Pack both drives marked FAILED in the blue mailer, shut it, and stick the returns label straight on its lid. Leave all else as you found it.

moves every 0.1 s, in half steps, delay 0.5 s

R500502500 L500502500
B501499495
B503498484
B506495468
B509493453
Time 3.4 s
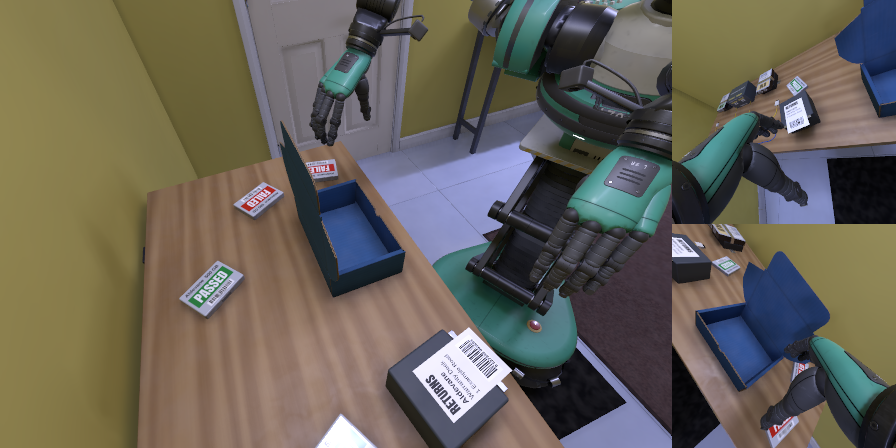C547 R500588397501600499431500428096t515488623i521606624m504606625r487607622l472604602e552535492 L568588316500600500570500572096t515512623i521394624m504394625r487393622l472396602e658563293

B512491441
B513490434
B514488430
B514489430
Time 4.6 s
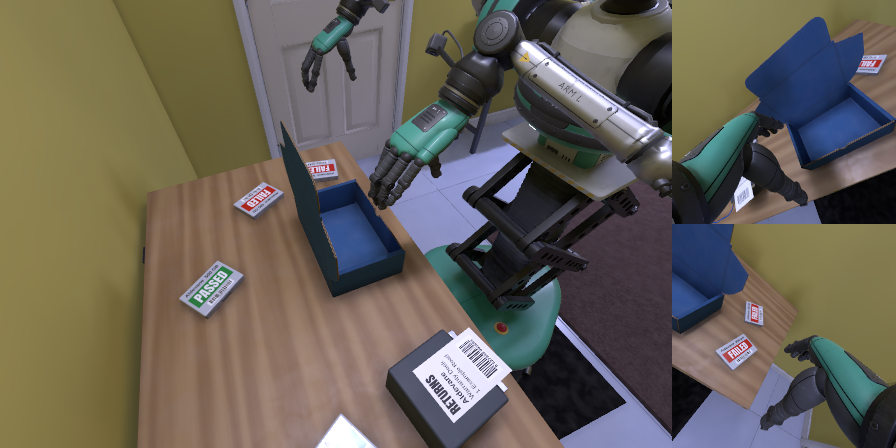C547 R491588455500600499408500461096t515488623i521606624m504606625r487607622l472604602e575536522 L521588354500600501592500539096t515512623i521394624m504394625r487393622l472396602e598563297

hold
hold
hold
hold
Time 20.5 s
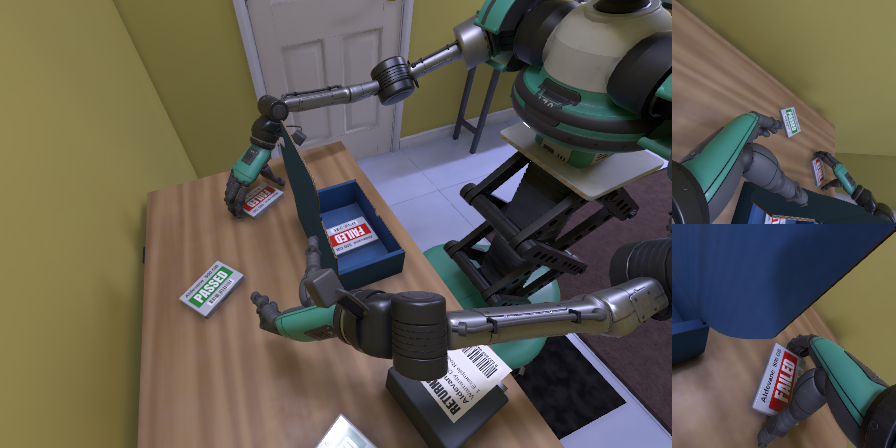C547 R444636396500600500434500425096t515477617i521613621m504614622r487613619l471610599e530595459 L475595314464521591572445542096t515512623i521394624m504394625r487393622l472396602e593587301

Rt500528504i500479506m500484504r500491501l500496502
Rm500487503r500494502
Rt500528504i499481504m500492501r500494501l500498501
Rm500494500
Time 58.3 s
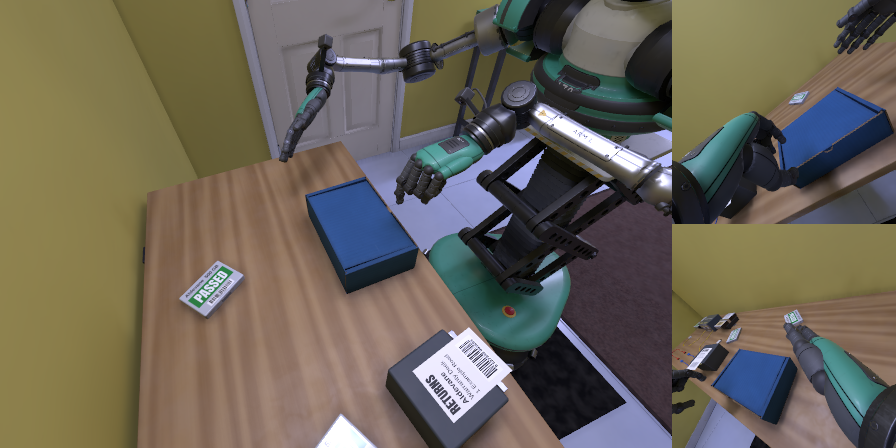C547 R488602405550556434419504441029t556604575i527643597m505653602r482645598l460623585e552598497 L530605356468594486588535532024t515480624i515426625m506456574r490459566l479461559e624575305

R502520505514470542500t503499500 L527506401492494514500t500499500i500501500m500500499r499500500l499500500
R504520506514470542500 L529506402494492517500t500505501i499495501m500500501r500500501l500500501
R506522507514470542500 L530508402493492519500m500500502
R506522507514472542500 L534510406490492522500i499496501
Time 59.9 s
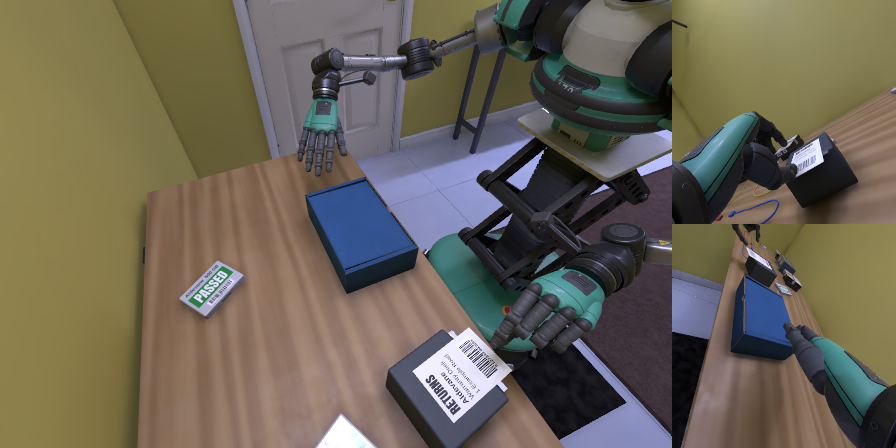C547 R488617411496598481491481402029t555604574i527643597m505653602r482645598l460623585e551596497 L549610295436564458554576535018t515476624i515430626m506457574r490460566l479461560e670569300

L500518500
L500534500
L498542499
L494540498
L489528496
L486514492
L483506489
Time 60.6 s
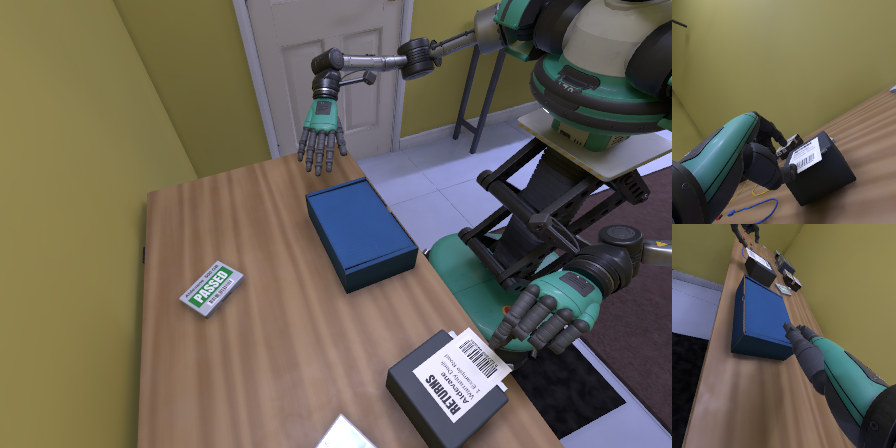C547 R488617411496598481490480402029t555604574i527643597m505653602r482645598l460623585e551596497 L549612295436565458554576535018t515476624i515430626m506457574r490460566l479461560e670569300

L483502487t500498500i500503500
L489500494t500492500i501509500
L498498499t500489500i501512500
L504498501t500489500i501509500
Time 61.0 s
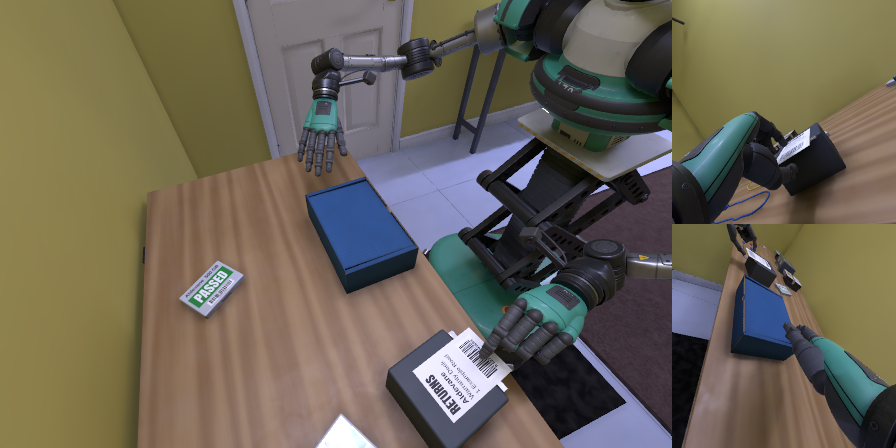C547 R488617411496598481490480402029t555604574i527643597m505653602r482645598l460623585e551596497 L547619295436564458554576535018t515476624i515430626m506457574r490460566l479461560e666573300

L506496502t500497500i500506500
L505498504t500497500
L503498503i500504499
L502500501t500493498i501508497m500500497r500500498l500500498
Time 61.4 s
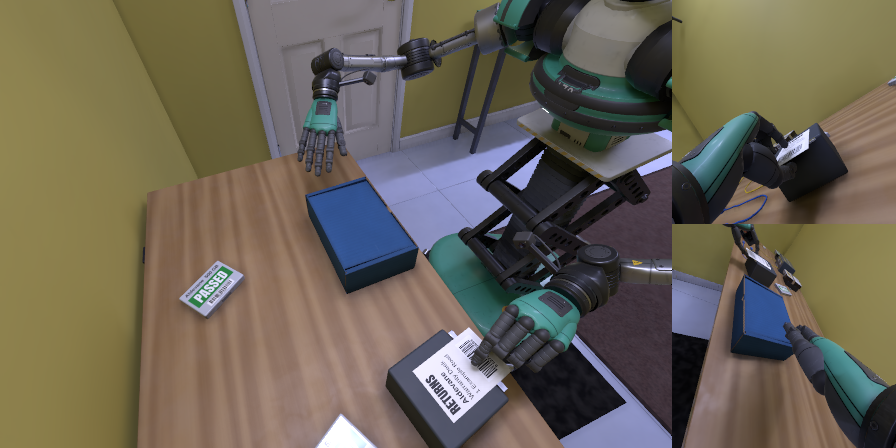C547 R488617411496598481490480402029t555604574i527643597m505653602r482645598l460623585e551596497 L544619293436565458554576535007t515470624i516438626m506457574r490460566l479461560e664574300

Lt499500500i500501500m500499500r501500500l501500500
Lt500499501m500500501r500500501l500500501
Lt500499500i500501500m500500501r500500501l500500501
Lt500492498i501507498m500500497r500500497l500500498
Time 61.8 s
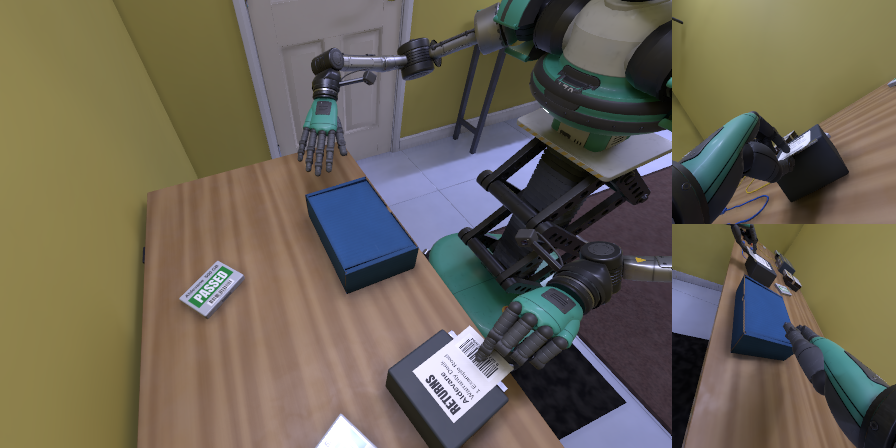C547 R488617411496598481490480402029t555604574i527643597m505653602r482645598l460623585e551596497 L545618293436564458554576535000t515465624i516443626m506457574r490460566l479461560e665573300

Lt501491497i502509497m500500497r500500497
Lm500500497r500500497l501499497
Lm500500497r500500497l501499497
Lm500500497
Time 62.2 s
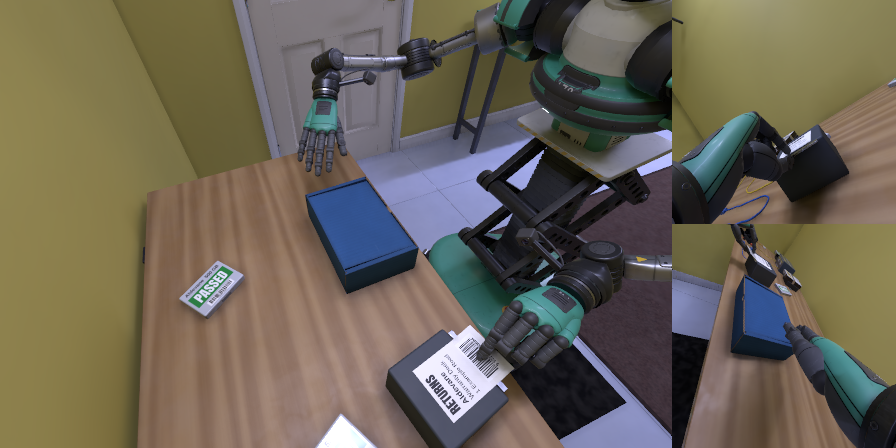C547 R488617411496598481490480402029t555604574i527643597m505653602r482645598l460623585e551596497 L545618293436564458554576535000t515462624i516445625m506456574r490460566l479461560e665573300

Lt500495498m500500497r500500497l500500498
Lm500500497r500500497l500500498
hold
Lm500500497r500499497l500499498
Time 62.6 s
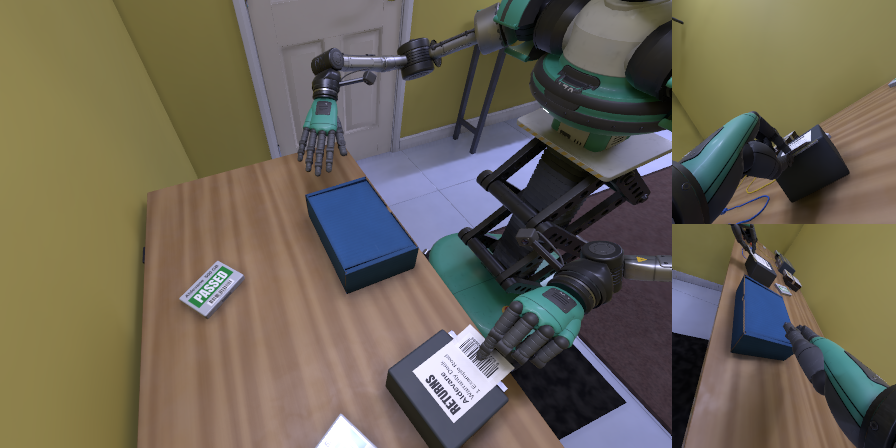C547 R488617411496598481490480402029t555604574i527643597m505653602r482645598l460623585e551596497 L545618293436564458554577535000t516460624i517447625m506456570r490460563l479460556e665573300

L502500501
L498490499500502500500m500500497l500499498
L496476499m500499498r499499499
L493466497501500498500
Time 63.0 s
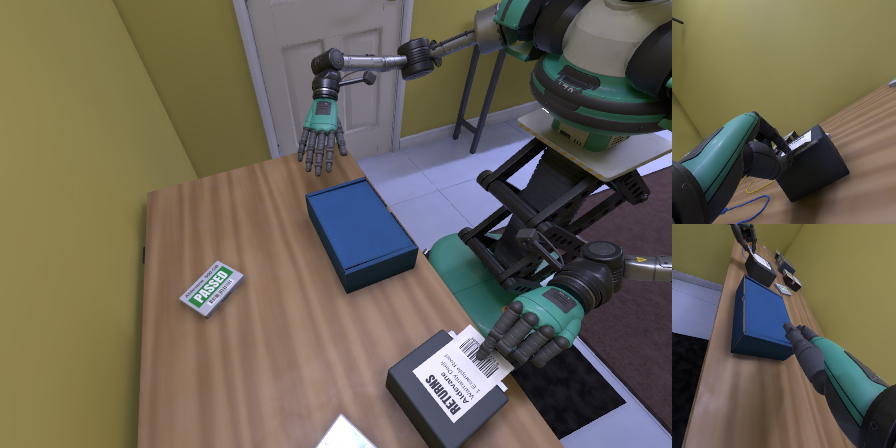C547 R488617411496598481490480402029t555604574i527643597m505653602r482645598l460623585e551596497 L545618293436564458554577535000t515460623i517447625m506456567r491460559l479460554e665573300

L489462494501500496500
L486460491t501495499r500499499l500499499
L485456488503500499500
L483452487503500497500
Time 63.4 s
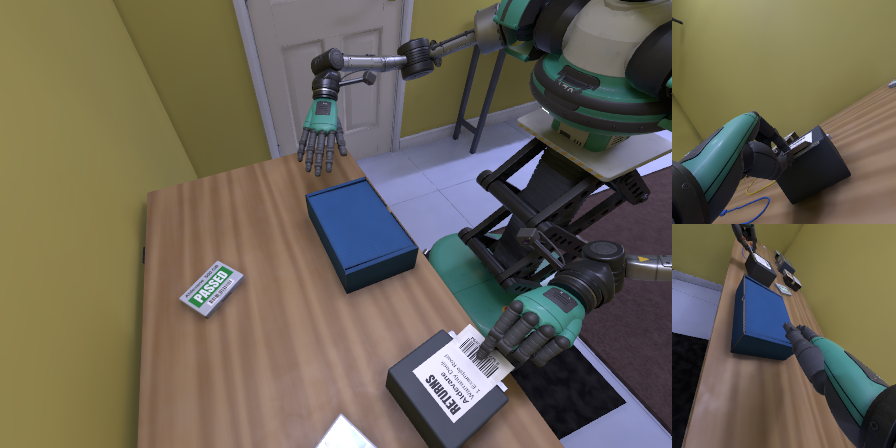C547 R488617411496598481490481402029t555604574i527643597m505653602r482645598l460623585e551596497 L545616293436565459554576535000t515460623i517448625m506456564r491459557l478459552e665573300

L482446487503500497500
L488438493502500494500
L492436503502500494500
L485452535500506500500
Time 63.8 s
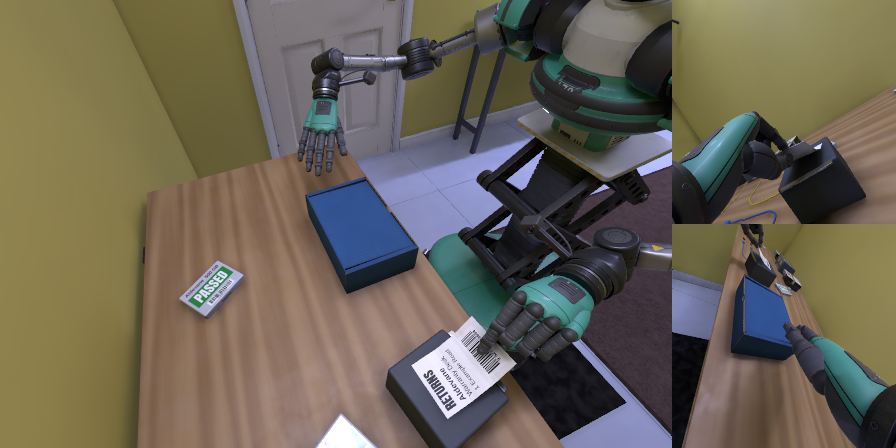C547 R488617411496598481490480402029t555604574i527643597m505653602r482645598l460623585e551596497 L542608292437566459556575535000t515459623i517448625m506455563r490458556l478458551e666571300

L471476566498510506500e470502495
L459496585496510509500e449512494
L455504590495508507500
L456512594496506505500
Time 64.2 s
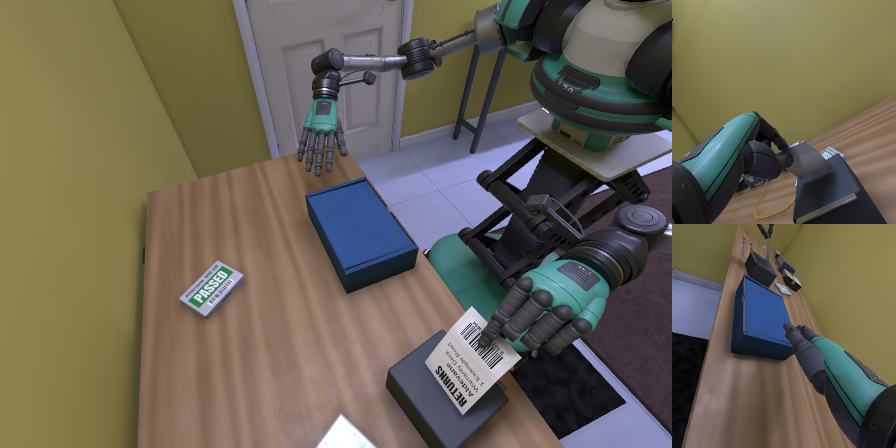C547 R488617411496598481490480402029t555604574i527643597m505653602r482645598l460623585e551596497 L539595290439569461558572537000t515459624i517448625m506455563r490458556l478458551e666569299

L456510594498506506500
L456512593498506506500
L456514593498506506500e420526515
L456514593498506506500e418524520
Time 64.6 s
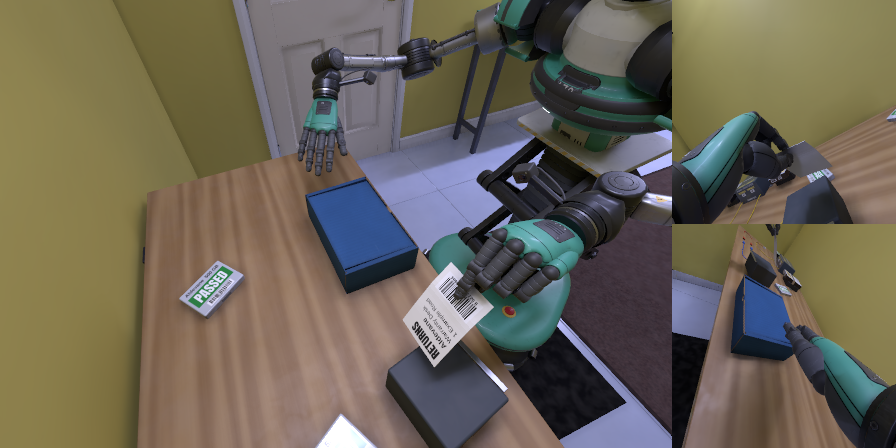C547 R488617411496598481490480402029t555604574i527643597m505653602r482645598l460623585e551596497 L533590304434566464558575532000t515459624i517448625m506455563r490458556l478458551e660569299

L456512594499506504500t502495498r500499500e417524526
L456514593497506503500e419526533
L456512593496506505500e421524540
L459512591499506504500e424522544
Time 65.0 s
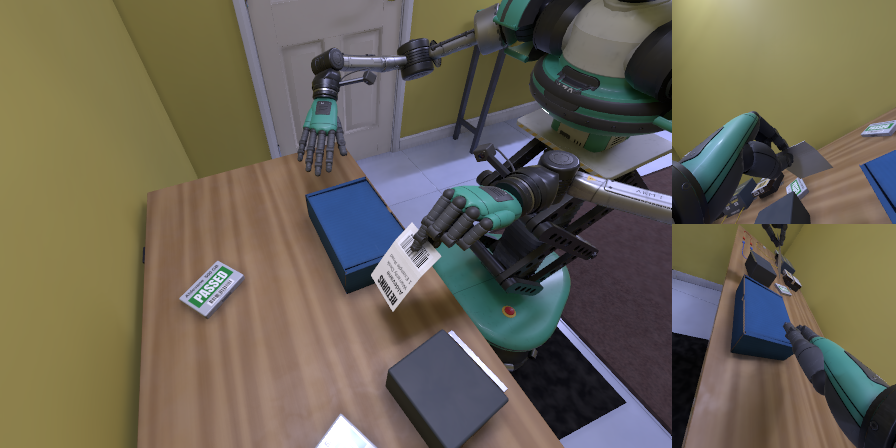C547 R488617411496598481490481402029t555604574i527643597m505653602r482645598l460623585e551596497 L522592327430563466556578528000t515459624i517448625m506455563r490458556l478458551e640577300

L460510588499506504500e429520546
L465508575498504506500e441516544
L474506558499504504500e456510537
L485504533e477504521
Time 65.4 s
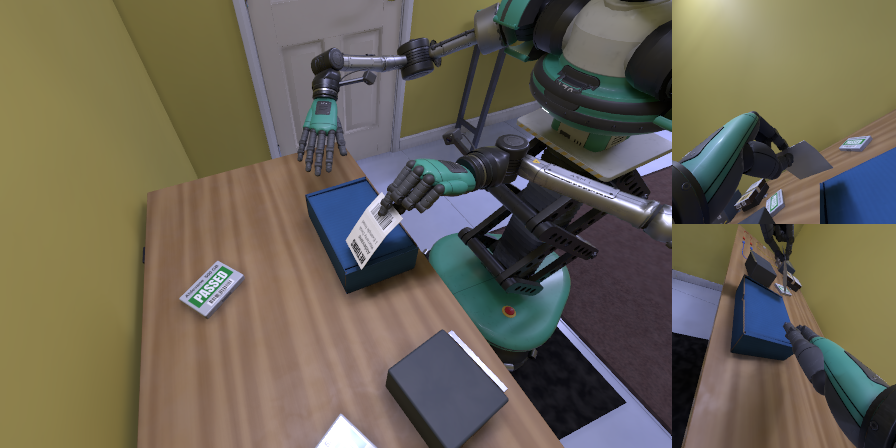C547 R488617411496598481490481402029t555604574i527643597m505653602r482645598l460623585e551596497 L513594344427560467555580524000t516459623i517448625m506455563r490457556l478458550e626582305

Le492500505
L500502500
hold
L500502500
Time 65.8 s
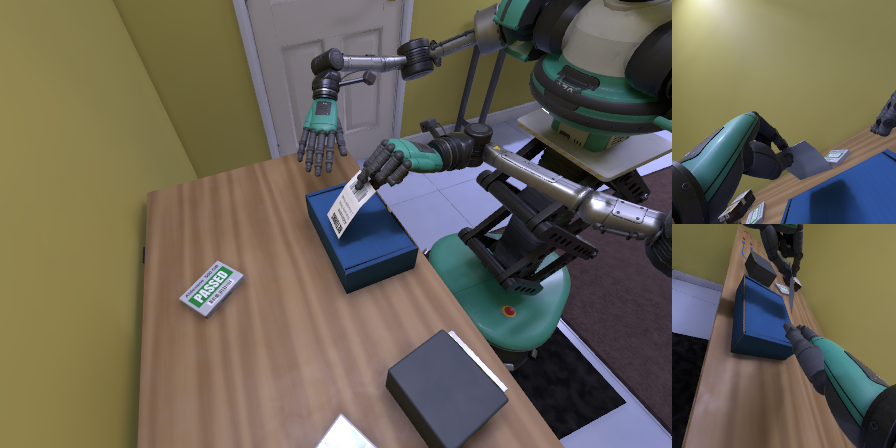C547 R488617411496598481490480402029t555604574i527643597m505653602r482645598l460623585e551596497 L505596362424557469553582522000t516459623i517448625m506455563r490457556l478458550e611586315

R500504494500496500500 L504510500505496504500
R499506485500492500500 L509520499509492505500
R499506480500492500500 L509524499511490504500
R499504480502492501500 L506526500511490504500
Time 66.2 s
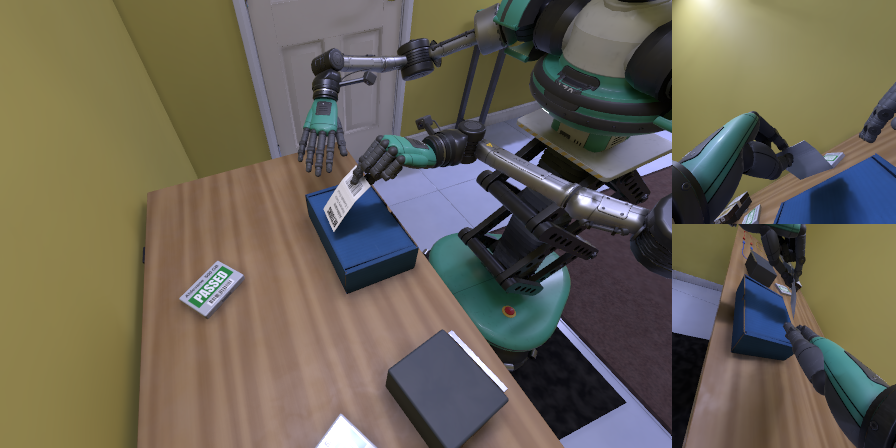C547 R488617411496598481490480402029t555604574i527643597m505653602r482645598l460623585e551597497 L504596364424557470553582521000t516459623i517448625m506455563r490457556l478458550e608587317

R499506480502490501500 L504524501507494503500
R499506480500490500500 L504524501
R499506480500490500500 L507526503
R498506482500492500500 L515528506
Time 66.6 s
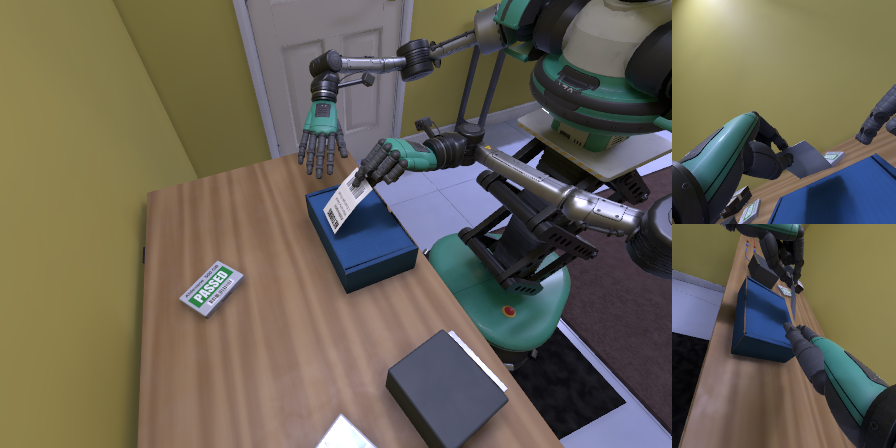C547 R488618409497598481494480402029t555604574i527643597m505653602r482645598l460623585e550596495 L505599364424557469550582527000t516459623i517448625m506455563r490457556l478458550e608589318

R498506482500492500500 L519528507e504504500
R502508477500492500500 L519530507
R512514457500494500500 L517530506
R523520438 L515532506
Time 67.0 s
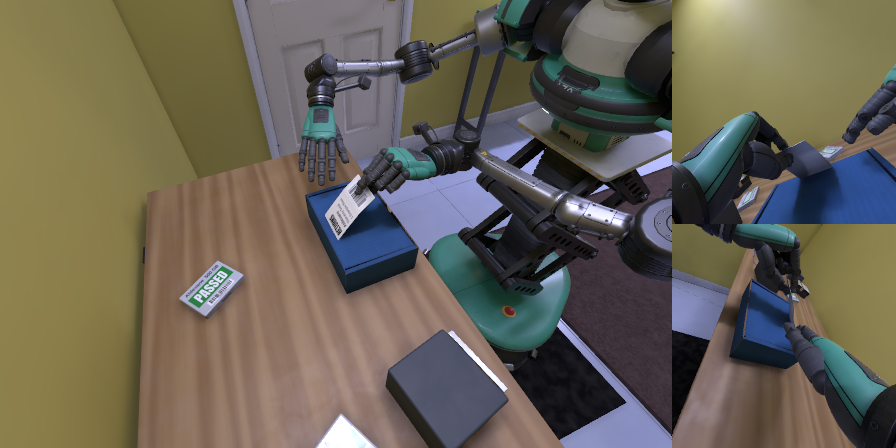C547 R488619404499598481502481402029t555604574i527643597m505653602r482645598l460623585e548596488 L506604365424557469548582532000t516459623i517448625m506455563r490457556l478458550e608593320

R527524433 L513532505
R525526441e501506475 L511532504
R516530463e503504486 L505520504
R508534484
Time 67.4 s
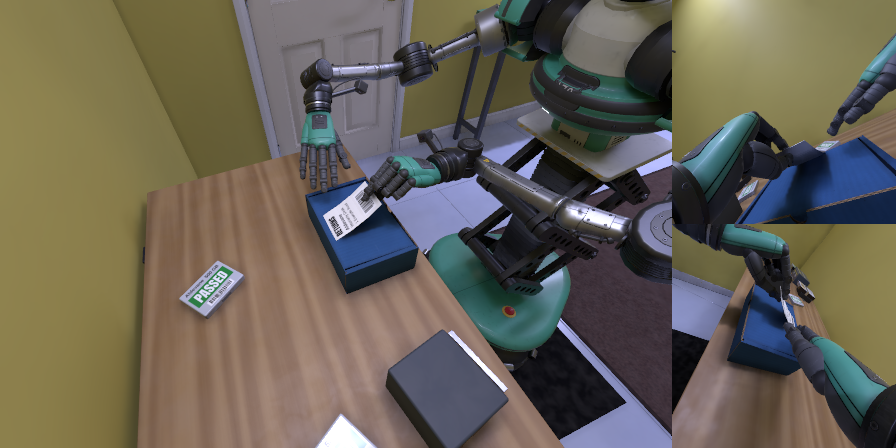C547 R489620398500598481507481402029t555604574i527643597m505653602r482645598l460623585e547595483 L510610366424557469548582532000t516459623i517448625m506455563r490457556l478458550e610596320

R503534497
R502534501
R499534502m500499501
R499538502
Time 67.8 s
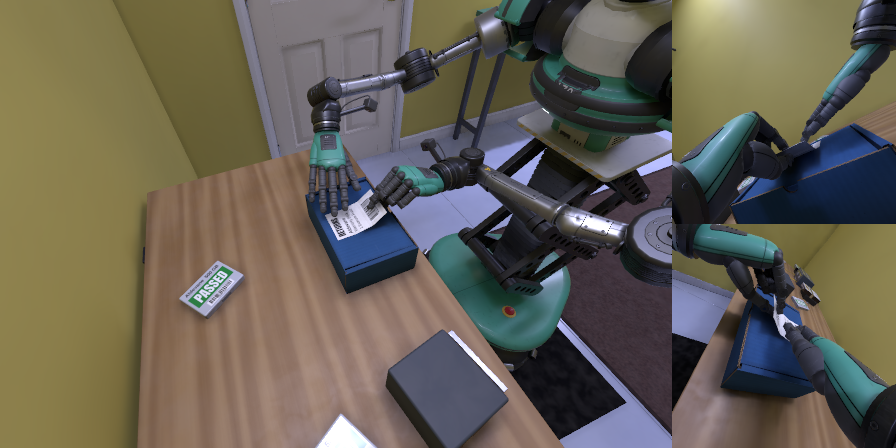C547 R494626386500598482507482402029t555604574i527643597m505653602r482645598l460623585e547597477 L512616367424557469548582532000t516459623i517448625m506455563r490457556l478458550e611598321

R502536501i499499502m499496505
Ri499498503m499495506
Rm499494508r500496505
Ri500496506m500492510r500495506
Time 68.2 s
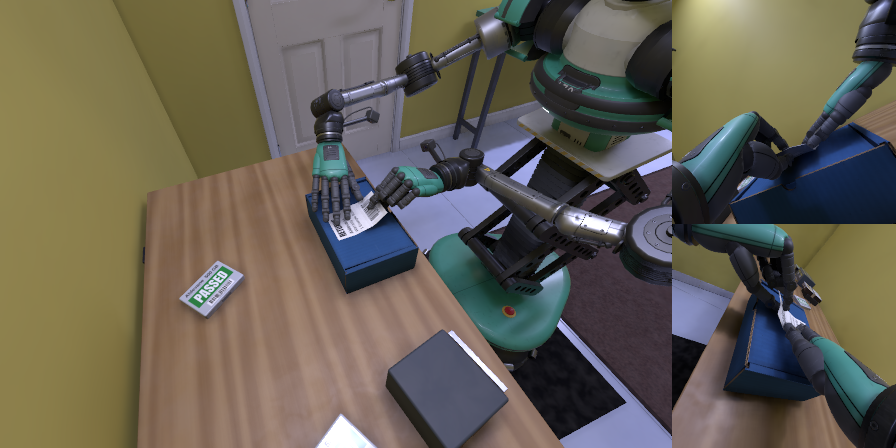C547 R494630385499598479507479403032t555604574i527645594m505657597r482647595l460623585e549599477 L512615367424557469548582532000t516459623i517448625m506455563r490457556l478458550e611598321

Ri500495507m500490512r500494507 Lt502496499i500505498
R500524500r500494507 L499502497t501499500i500502500
Ri500494507m499491510r500493508 L499500497t500501500i500499500
Rm499491511 L499498497t500501500
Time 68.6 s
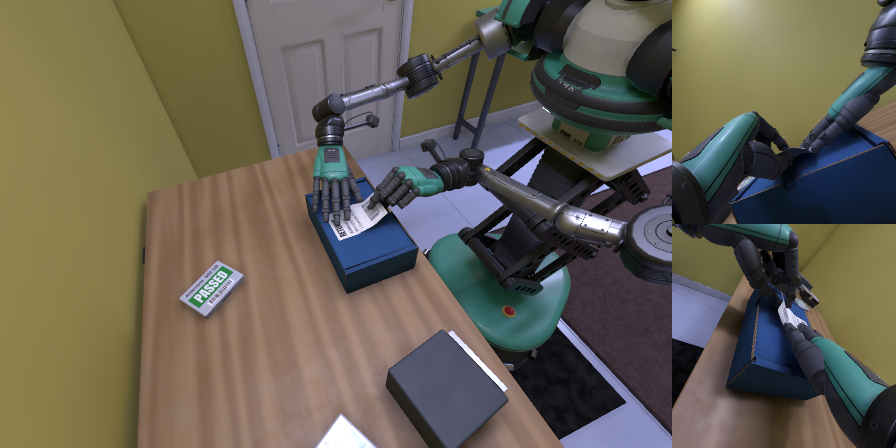C547 R494632385499597476507476403034t555604574i527648591m504659594r482649593l460623585e550601477 L512616367424557469548582532000t516459623i517448625m506455563r490457556l478458550e611598321

Rm499488513r500493508 L499498497t500502500i500498500
Ri501494507m499488514r501493508 L498498499t500502500i500497500
Ri501492508m499489512r501492508 L498498499t499506500i499492500m500500502r500501501l500501501
Ri501492508m499489512r501492508 L504500501t499512500i499488500m500500504r500500503l501503503
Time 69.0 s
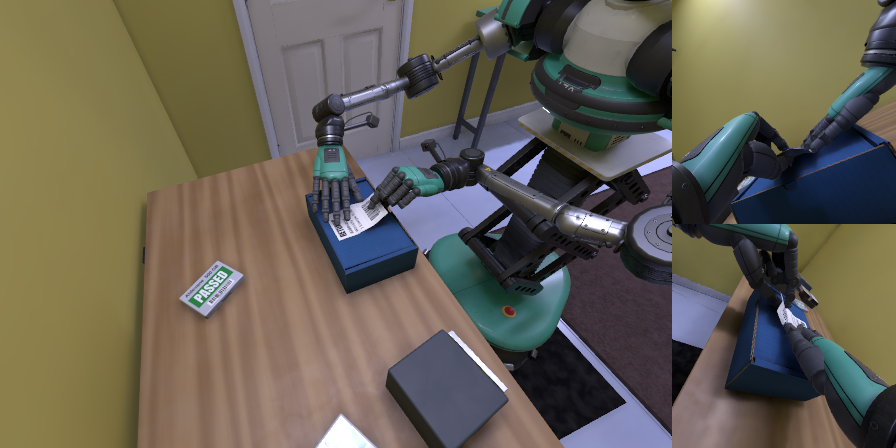C547 R494632385499597475507475403033t555604574i527647593m505658596r482647594l460623585e550601477 L512615367424557469548582532000t516460624i517448625m506455563r490457556l478458550e611598321

R500530504i500492508m499487514 L509500504t498513499i498490500m500500505r500501504l500501504
Rr500492508 L514500508t498511499m500503505r500503504l501502504
Rm498487514r500493508 L518500509i499497500m500502505r500502506l500501505
Rm497486514 L524500509t499501500m500500505r500500504e502496494
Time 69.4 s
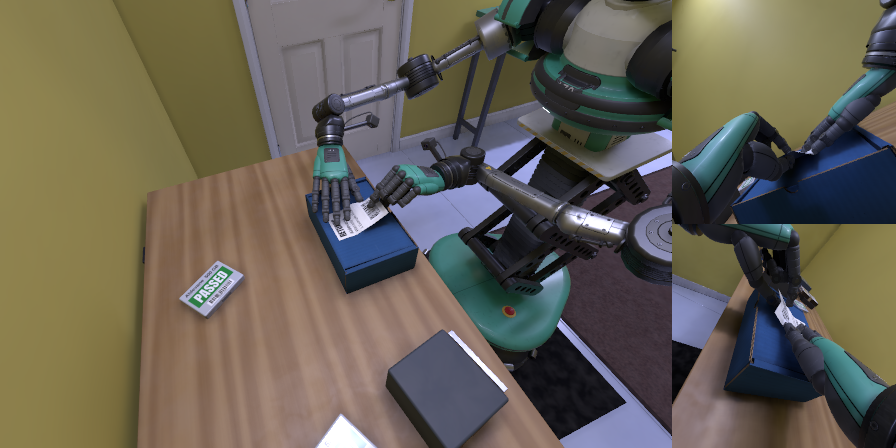C547 R494631385499597474508474404032t555604574i527646594m505657598r482646596l460623585e550601477 L512614367424557469548582532000t516463624i517445625m506455563r490457556l478458550e611598321

Ri499494507r502493508 L521502508t500496501r500500504l500500503e502496494
Ri499494507m497486513 L511504504m500500502e501498498
Ri499493508m497486514r502494507 Lt501496500m500500502l501500501
Rm497486514 Lt500498500
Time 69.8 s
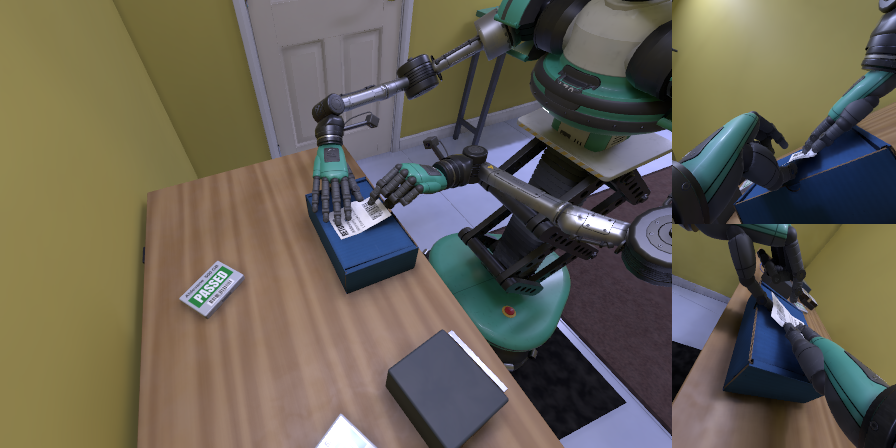C547 R494631384499596474508474404031t555604574i528644596m506655599r482645597l460623585e550601477 L514614368424557469548582532016t515477624i515434625m507457569r490459561l478460555e611598321

Rm497485514r502494506
Rr503492508
Rm497485514r503493507
Ri498494506r503495505 L494506498
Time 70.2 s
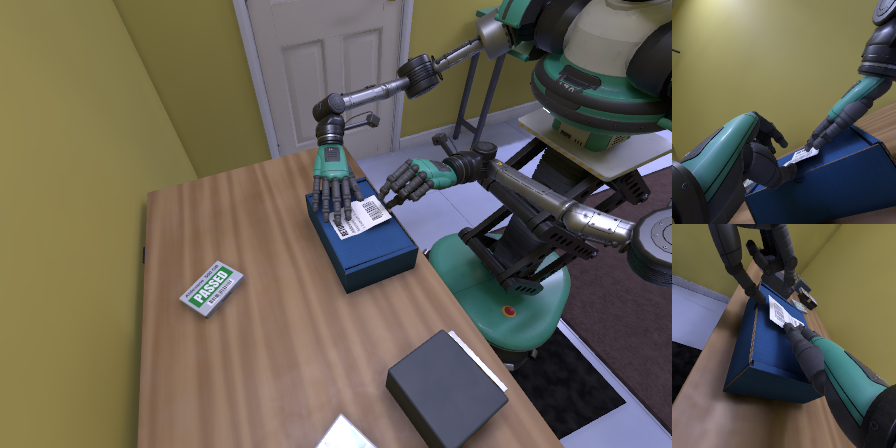C547 R494631384499596474508474404030t555604574i527643597m505655600r481644598l460623585e550601477 L518613370424557469548582532015t515475624i515433625m507457573r490460565l478461559e612598320

Rm496485514 L492508499
hold
hold
Rm496484515r503496504
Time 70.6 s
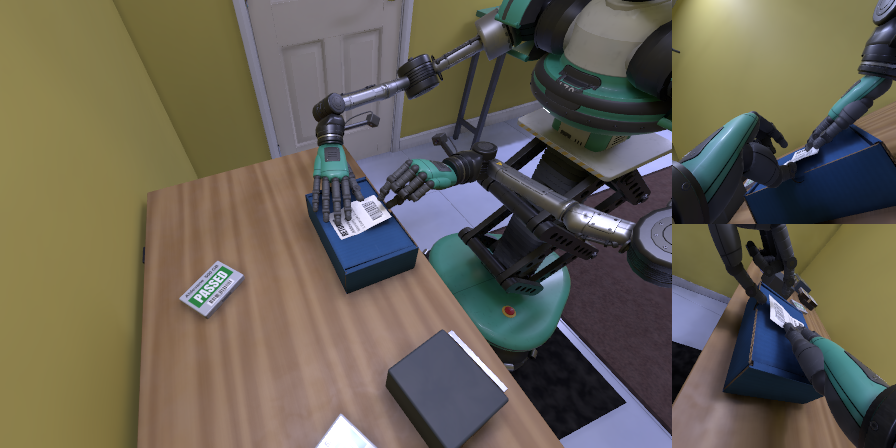C547 R494631384499596474508474404029t555604574i527643598m505654601r481644599l460623585e550601477 L518613369424557469548582532013t515473624i515433625m507457574r490460566l479461559e612598320

Ri498495506
R497532507r504496504 L498500495t500504500i500496500
R498514506i499495506 L508480478500506494500t500510500i500491500
R500494506i499495505r504496504 L521458457500512489500t500515500i500486500
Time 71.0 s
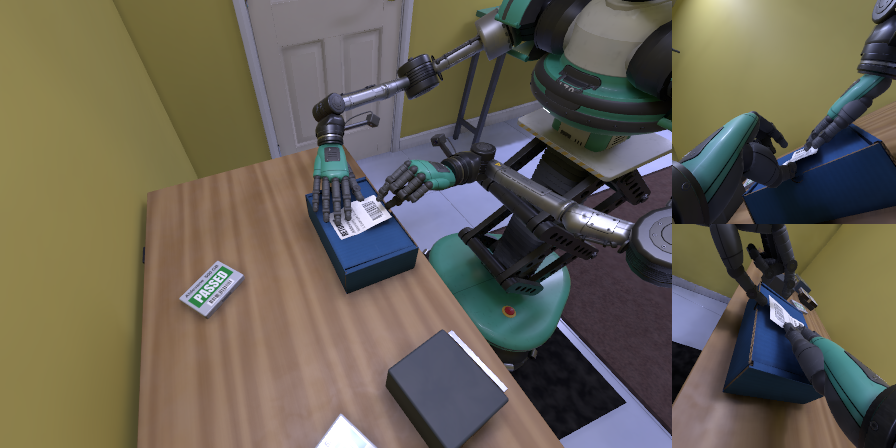C547 R494631384499596474508474404029t555604574i527643598m505654601r482644599l460623585e550601477 L518614369424557469548582532013t515473624i515433625m507457574r490460566l479461559e612598320

R507480509m497484515 L520450435499516487500t500517500i500483500
R519476512i499496503 L515454420499518485500t500518500i500483500e579430434
R544484519i500503497m500488510r498503497 L506462410499518485500t500515500i500485500e584428442
R565498525504500500500i501505495m501495504r497504496 L499472406501516487500i500491500e583438456
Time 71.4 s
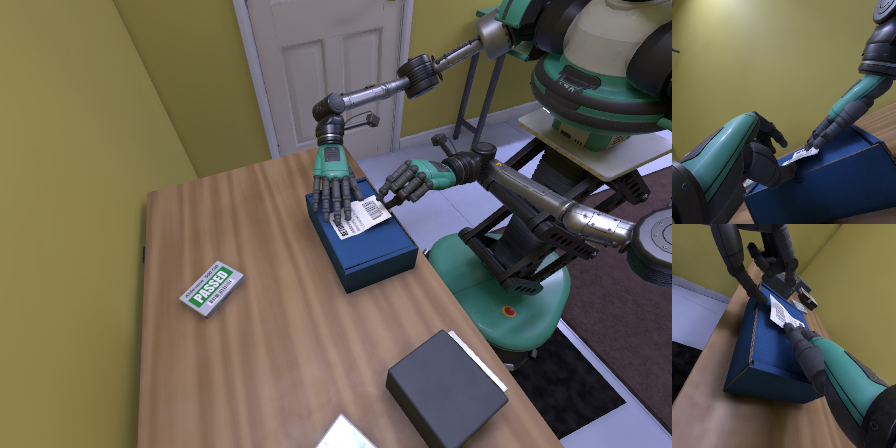C547 R494630384499597474508474404030t555604574i527643598m505654601r482644598l460623585e550601477 L518613369424557469549581532016t515475624i515431625m507457574r490460566l479461559e612598320

R566510523i501505495m501499501 L498482403501516487500e580448468
R553518518m502503498r499502498 L499484401499516487500e575452477
R532528512m502502498 L503486403499516487500
R511536504m503503497 L507486408501514487500
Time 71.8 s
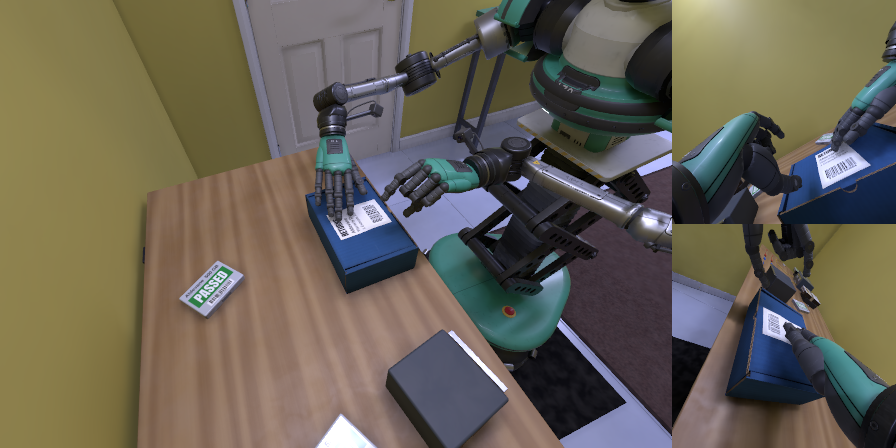C547 R497625386499598479507479402021t555604574i525638603m501642613r485640602l460623585e549599479 L522603354427565478560576525047t515496625i515410625m507457574r490460566l479461559e625587307

R504536501i500500499m504501499 L515484422500512489500
R504534500 L518488441501510492500
R503528499m505497504 L511496466500506494500
Ri500500501m506495506
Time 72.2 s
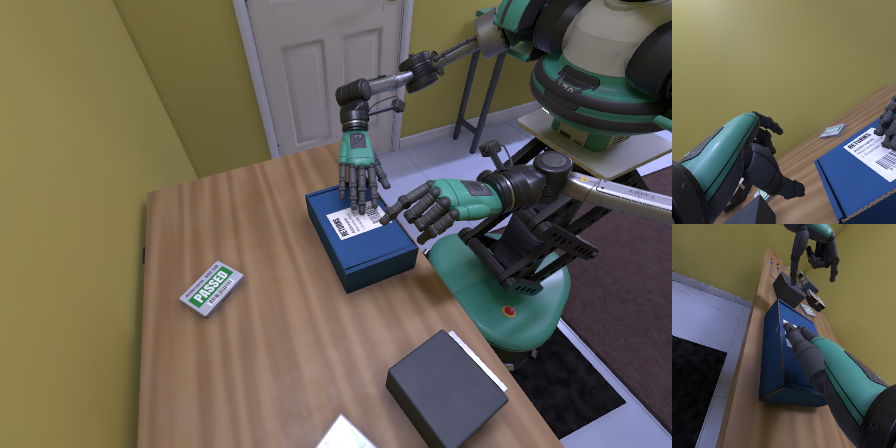C547 R509627391499598480507480402025t555604574i526643598m500645611r483645598l460623585e553603490 L522598334432571485570570516057t515503624i515404625m507457574r490460566l479461559e642575299

R497514497m506494507
R494508493m507493508 L498504499
R485506490m507492509
R475508488i500498502m506492508r499499502
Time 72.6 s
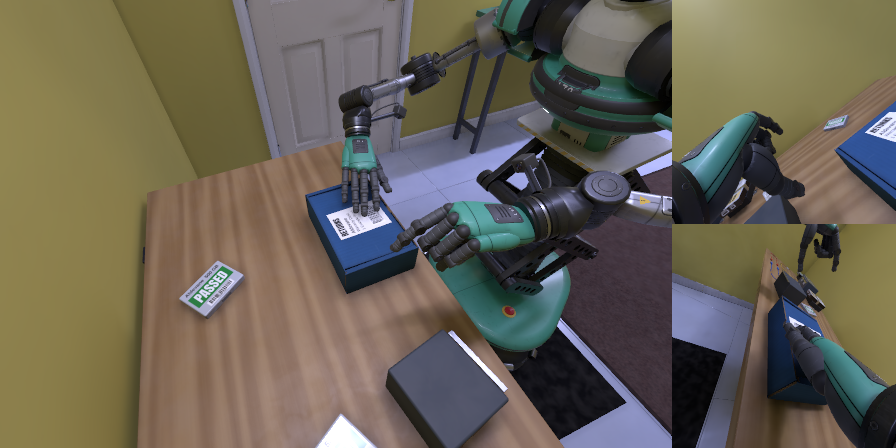C547 R509631391499597477506477403030t555604574i526643596m499654600r483645597l460623585e555605492 L525595319436576491575565510057t515503624i515404625m507457574r490460566l479461559e654569298

R469510486i500498502m502492508r499499501
R467510485m501493508
R464512487i500500499m497493508r500501498
R462514488m496493508r500501498
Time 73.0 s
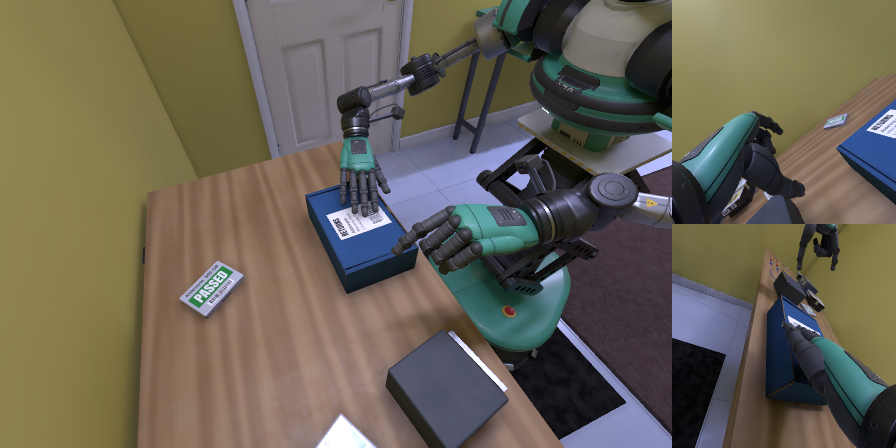C547 R508630390499597477507477403030t555604574i527644597m507654601r483645597l460623585e554605490 L525595319437577491576564510057t515503624i515404625m507457574r490460566l479461559e655569298

R462514488m493494507r499501498
R463510490i499500500m492493508r498501498
R474490495i499501500m491493508
R487466501509506499500m492493508r499501497
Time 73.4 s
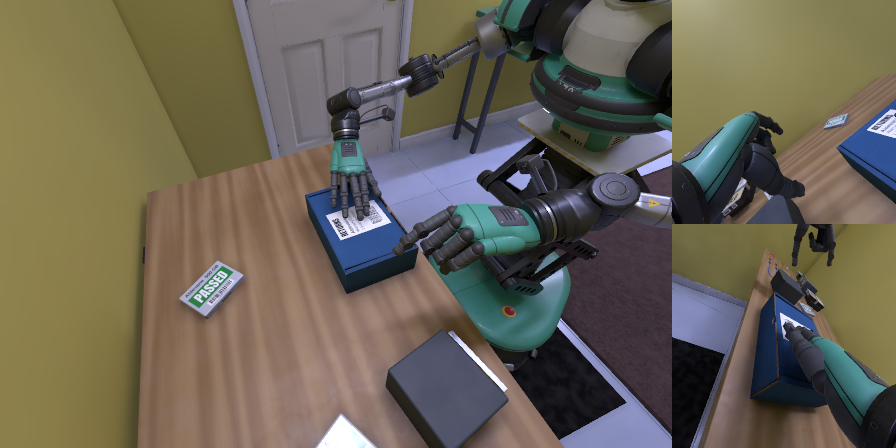C547 R503630387500597477509478403029t555604574i527643598m514653602r483644599l460623585e552604485 L525595319436577491576564510057t515503624i515404625m507457574r490460566l479461559e655569298

R490444520511516500500m492495505r499503495e485468522
R492432544511528500500m495502498r500503496e489466547
R489434569509532499500m499505494
R487444585508528497500i500500499m502506494
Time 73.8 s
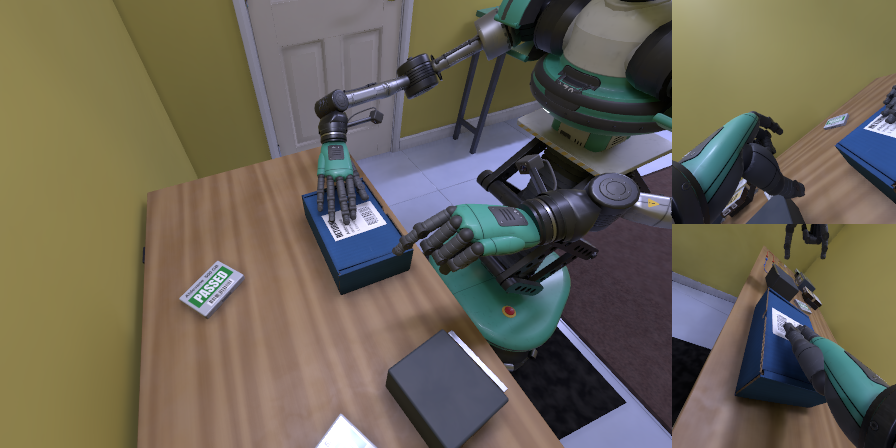C547 R496629385500598478509478403029t555604574i527643597m510652604r482643600l460623585e549600477 L525595319437577491576564510057t515503624i515404625m507457574r490460566l479461559e655569298

R484454592508526497500
R484456594509524499500i501500500
R484458594509524499500
R484458592507524498500i500500501
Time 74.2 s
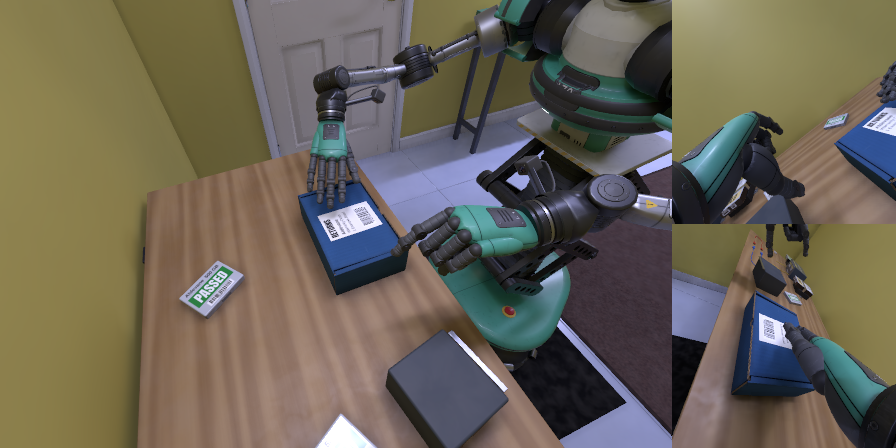C547 R493617391497599485495485401027t555604574i526644597m502649607r482643600l460623585e547596482 L525595319437577491576564510057t515503624i515404625m507457574r490460566l479461559e655569298

R487464580505520498500
R489470562505516498500
R494484534504510500500i500501498
R498496512
